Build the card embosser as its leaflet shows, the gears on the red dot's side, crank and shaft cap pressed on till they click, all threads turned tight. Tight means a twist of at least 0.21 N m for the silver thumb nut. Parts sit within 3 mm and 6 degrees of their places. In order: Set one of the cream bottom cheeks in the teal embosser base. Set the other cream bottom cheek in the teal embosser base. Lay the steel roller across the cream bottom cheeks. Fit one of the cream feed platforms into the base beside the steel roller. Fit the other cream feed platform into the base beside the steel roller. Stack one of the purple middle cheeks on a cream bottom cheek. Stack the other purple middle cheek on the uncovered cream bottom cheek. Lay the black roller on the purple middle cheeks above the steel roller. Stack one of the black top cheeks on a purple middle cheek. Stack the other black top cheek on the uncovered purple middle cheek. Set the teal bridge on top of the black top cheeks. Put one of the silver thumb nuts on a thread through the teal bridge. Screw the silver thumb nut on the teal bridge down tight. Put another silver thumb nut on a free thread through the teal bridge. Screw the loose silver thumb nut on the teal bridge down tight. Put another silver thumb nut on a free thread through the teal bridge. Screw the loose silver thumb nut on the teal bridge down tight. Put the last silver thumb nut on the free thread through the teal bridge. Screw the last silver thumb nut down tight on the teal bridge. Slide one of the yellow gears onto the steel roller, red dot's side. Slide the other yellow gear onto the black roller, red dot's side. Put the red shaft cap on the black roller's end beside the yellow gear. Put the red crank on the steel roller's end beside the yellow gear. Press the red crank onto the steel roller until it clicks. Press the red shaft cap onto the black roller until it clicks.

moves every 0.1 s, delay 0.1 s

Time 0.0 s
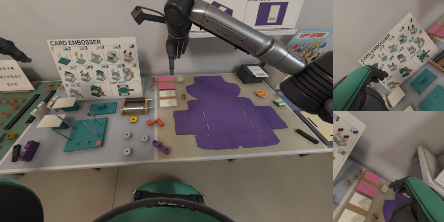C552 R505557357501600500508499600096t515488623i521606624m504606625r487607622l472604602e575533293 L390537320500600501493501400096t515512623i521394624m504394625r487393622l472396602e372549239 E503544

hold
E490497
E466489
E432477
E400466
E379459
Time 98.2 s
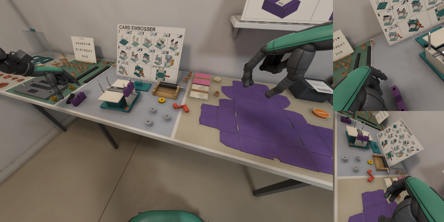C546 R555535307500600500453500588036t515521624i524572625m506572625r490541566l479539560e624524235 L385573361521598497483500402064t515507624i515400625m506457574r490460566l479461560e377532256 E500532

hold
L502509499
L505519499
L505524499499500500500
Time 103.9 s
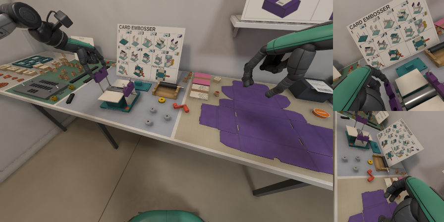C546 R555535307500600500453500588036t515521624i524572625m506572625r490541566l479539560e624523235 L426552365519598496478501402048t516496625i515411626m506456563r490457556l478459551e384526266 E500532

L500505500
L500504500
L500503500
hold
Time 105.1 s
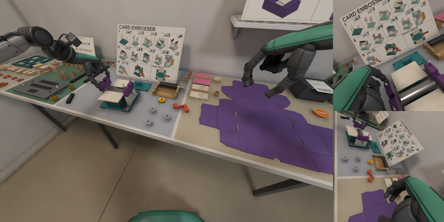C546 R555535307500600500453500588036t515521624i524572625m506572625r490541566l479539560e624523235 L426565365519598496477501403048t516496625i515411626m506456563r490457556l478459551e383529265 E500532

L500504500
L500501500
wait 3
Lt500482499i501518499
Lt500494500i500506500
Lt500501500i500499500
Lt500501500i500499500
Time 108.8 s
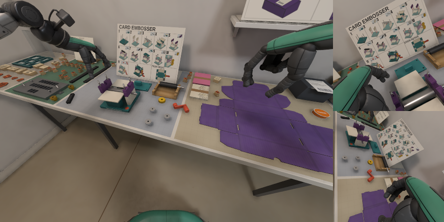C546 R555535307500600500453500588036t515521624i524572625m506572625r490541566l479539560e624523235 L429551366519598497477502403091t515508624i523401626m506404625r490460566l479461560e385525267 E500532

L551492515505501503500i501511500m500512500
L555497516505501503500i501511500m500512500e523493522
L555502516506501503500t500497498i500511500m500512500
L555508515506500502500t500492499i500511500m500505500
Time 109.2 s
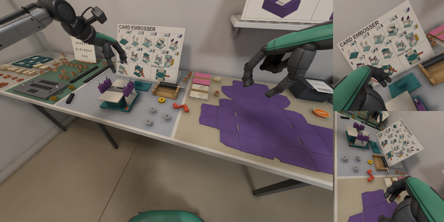C546 R555535307500600500453500588036t515521624i524572625m506572625r490541566l479539560e624523235 L450549373515599503475507403065t515497625i524415626m506418625r490460566l479461560e393523275 E500532

L555513514506501502500t500490500i500505500m500504500
L553517514506501502500t500489500i500504500m500502500
L552519513507501503500t500497500i500502499m500504499e530503518
L551523512507501503500t501492499i499507499m500506499r500500498l500500498e531504517
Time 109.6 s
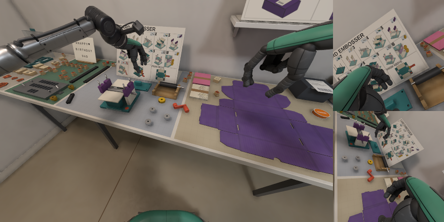C546 R555535307500600500453500588036t515521624i524572625m506572625r490541566l479539560e624523235 L472554379512599511474514405047t515485625i524423626m506424625r490460566l479461560e405524284 E500532

L550525512507501502500t500498500i500501500m501500500r499500500l501500500e533506516
L548529511506501502500t500495500i500502500m500501500
L546527511506501502500t500500501i500498500m500497500r500500501l500500501
L538524509505500502500m500498500
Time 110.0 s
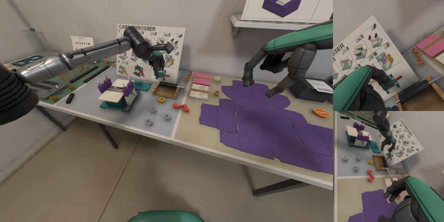C546 R555535307500600500453500588036t515521624i524572625m506572625r490541566l479539560e624523235 L493565384509598520471522407040t515481624i524426625m507427625r490460566l479461559e419526291 E500532

L528519506504500501500t500501500
L515510503503500500500
L505504501
hold
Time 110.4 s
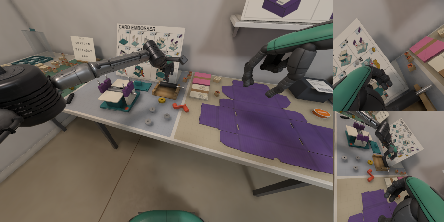C546 R555535307500600500453500588036t515521624i524572625m506572625r490541566l479539560e624523235 L503571386508597525471526408042t515482625i523425625m507425625r490460566l479461560e429531293 E500532

hold
L500509500500501500500
L501519501
L501524501500501501500
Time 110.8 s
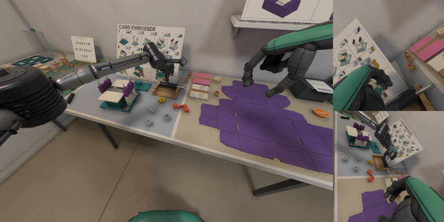C546 R555535307500600500453500588036t515521624i524572625m506572625r490541566l479539560e624523235 L503574386508597525470526408042t515482624i523425625m507425625r490460566l479461560e429531293 E500532

L501522501e504507500
L501521501e504506500
L500518502
L500512501
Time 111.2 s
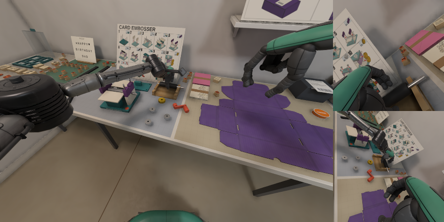C546 R555535307500600500453500588036t515521624i524572625m506572625r490541566l479539560e624523235 L504583387507597525469526408042t515482624i523425625m507425625r490460566l479461560e431535294 E500532

hold
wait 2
Lt500494500i500504500m500504500
hold
Lm500504500
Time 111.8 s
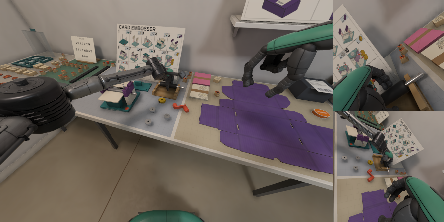C546 R555535307500600500453500588036t515521624i524572625m506572625r490541566l479539560e624523235 L504585387508597525469526408041t515481625i523426625m507425625r490460566l479461560e432537293 E500532

Lt500495500i500504500m500504500
Lt500496500m500504501
Lt500496500i500503500m500504500
Lt500495500i500504500m500505500
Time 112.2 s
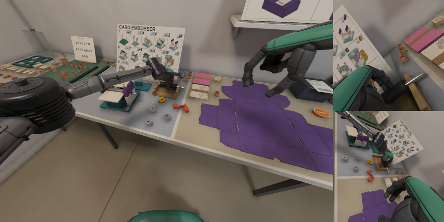C546 R555535307500600500453500588036t515521624i524572625m506572625r490541566l479539560e624523235 L504585387508597525469526408028t515474625i523431625m507431625r490460566l479461560e432537293 E500532

Lm500506500
Lt500499500i500499501m500501500
Lt501486496i500504499m499506497r500500499l500500499
Lt502473490i499511496m499511494r500500497l501500497
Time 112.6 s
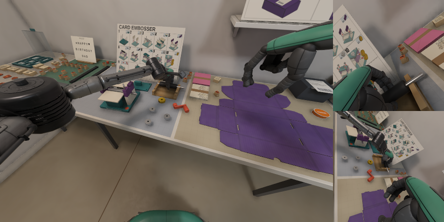C546 R555535307500600500453500588036t515521624i524572625m506572625r490541566l479539560e624523235 L504585387508597525469526408025t515473625i523433625m507434626r490460566l479461560e431536293 E500532

Lt504465484i498517494m499517492
Lt504467486i498515495r500500497l501499497
Lt504467486i498516495m499517493r500500497l501500498
Ll500500498
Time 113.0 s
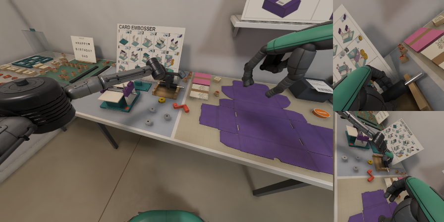C546 R555535307500600500453500588036t515521624i524572625m506572625r490541566l479539560e624523235 L504585387507597525469526408021t515470624i524434625m506434625r490460563l479461557e431537293 E500532

Lr500500497l500500498
hold
L500491500r500499497l500499498
L500478500
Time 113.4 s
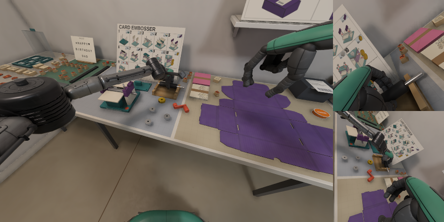C546 R555535307500600500453500588036t515521624i524572625m506572625r490541566l479539560e624523235 L504585387508597525469526408021t515470624i524434625m506434625r490460559l479460554e431537293 E500532

L495465498499500500500
L487457494496500501500r499499498l500499498
L476456490492499502500e483476497
L466462487490499502500e478476495
